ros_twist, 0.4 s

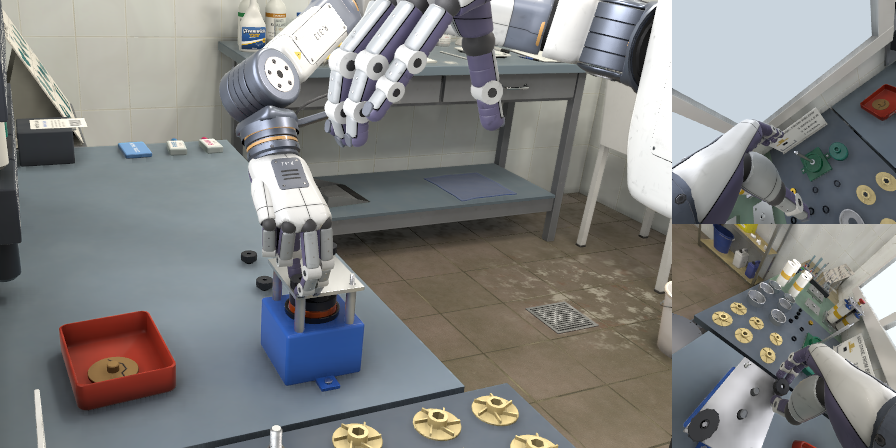R 546 -148 138, 0 0 -100, -5 100 0, 25, tips 16 28 124, 23 68 126, 5 68 125, -10 43 56, -22 41 51. L 571 115 391, 0 0 -100, -100 0 0, 96, tips 15 12 123, 21 -106 124, 4 -106 125, -13 -107 122, -28 -104 102. Base. Camera 819 528 505, -39 -84 -38, -92 39 6

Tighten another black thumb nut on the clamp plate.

right_twist: {linear: {x: 0.000, y: 0.001, z: 0.000}, angular: {x: 0.01, y: 0.00, z: 1.98}}
right_gripper: {position: 0.028}
right_thumb: {thumb_x: -0.003, thumb_y: -0.003, thumb_z: 0.000}
right_index: {index_x: 0.000, index_y: 0.000, index_z: 0.000}
right_middle: {middle_x: 0.002, middle_y: 0.001, middle_z: 0.000}
right_ring: {ring_x: 0.001, ring_y: -0.005, ring_z: 0.016}
right_little: {little_x: 0.000, little_y: -0.004, little_z: 0.012}
left_twist: {linear: {x: 0.000, y: 0.000, z: 0.000}, angular: {x: 0.00, y: 0.00, z: 0.00}}
left_gripper: {position: 0.096}
left_thumb: {thumb_x: 0.000, thumb_y: 0.000, thumb_z: 0.000}
left_index: {index_x: 0.000, index_y: 0.000, index_z: 0.000}
left_middle: {middle_x: 0.000, middle_y: 0.000, middle_z: 0.000}
left_ring: {ring_x: 0.000, ring_y: 0.000, ring_z: 0.000}
left_little: {little_x: 0.000, little_y: 0.000, little_z: 0.000}
cmd_vel: {linear: {x: 0.000, y: 0.000}, angular: {z: 0.000}}
